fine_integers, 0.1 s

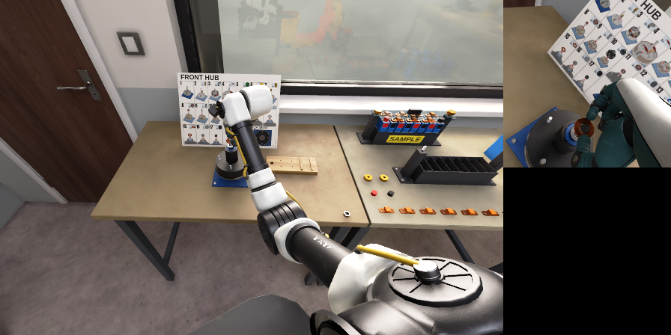R 615 -242 169, -1 15 -99, 100 -7 -2, 12, tips 17 27 106, 18 63 108, 7 44 69, -10 41 61, -22 40 55. Base. Head -27 46. Camera 69 -40 653, 61 -31 -73, -45 -89 0
61503,-24224,16922,-22126,-20626,-1419,1197,1746,2676,10635,1809,6340,10794,651,4408,6872,-1024,4085,6104,-2172,4041,5538,0,0,0,-4717,8039

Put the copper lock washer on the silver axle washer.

61593,-24174,16705,-22125,-20629,-1418,907,1746,2876,10535,1809,6040,10694,653,4408,6863,-1040,4102,6084,-2126,4011,5562,-1,8,0,-4719,8039
